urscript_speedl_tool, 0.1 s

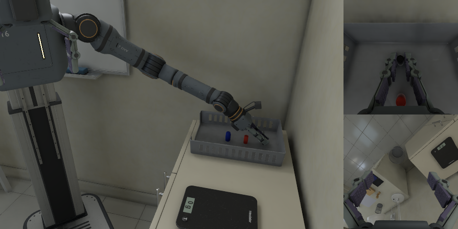R -232 165 451, 0 100 0, 87 0 50, 106. L 365 603 920, 74 65 -17, -23 0 -97, 15. Camera 637, 0 47 88, 100 1 0

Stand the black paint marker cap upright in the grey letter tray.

speedl(in_tool([0.000, 0.000, 0.000, 0.00, 0.00, 0.00]), a=5) # right
rq_move(0) # right
speedl(in_tool([-0.005, 0.001, 0.001, 0.00, 0.00, 0.00]), a=5) # left
rq_move(255) # left
